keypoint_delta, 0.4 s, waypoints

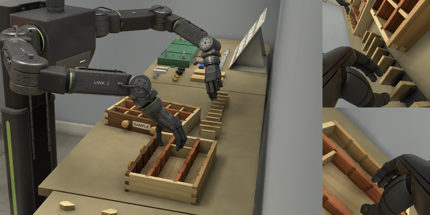R 51 616 1240, 2 100 1, 98 -2 -20, 39, tips 13 14 104, 18 65 106, 3 65 105, -10 65 103, -23 67 91. L 232 632 1707, 33 94 -10, 27 1 96, 27, tips 13 -20 104, 20 -59 105, 5 -59 105, -8 -34 56, -18 -32 50. Base. Camera 720, 2 38 93, 100 -4 0

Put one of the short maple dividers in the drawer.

R500500500505500500496500501t500500500i500500500m500499500r500500500 L554517646502500510503501500t500501500i500499500m500500500r500500499l500500500 B500500500
